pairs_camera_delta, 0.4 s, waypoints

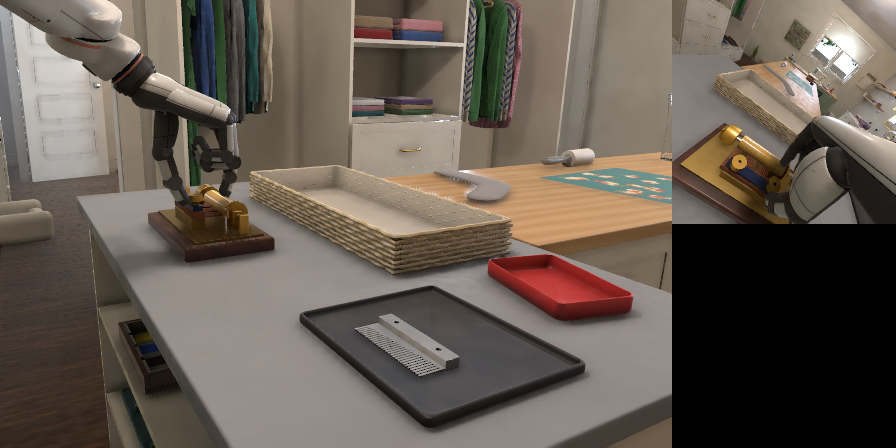R -209 -56 932, 9 95 31, 87 -23 45, 30, tips 23 29 177, 22 98 178, 9 61 106, -14 57 94, -30 56 84. Camera 287, 2 -97 -26

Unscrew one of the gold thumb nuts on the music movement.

position x=-7 y=+7 z=-15 rotation rx=+0.0 ry=+0.0 rz=-0.2 grip=-9 thumb thumb_x=-3 thumb_y=+10 thumb_z=-1 index index_x=-1 index_y=+1 index_z=+0 middle middle_x=+0 middle_y=+0 middle_z=+0 ring ring_x=+0 ring_y=+0 ring_z=+0 little little_x=+0 little_y=+0 little_z=+0
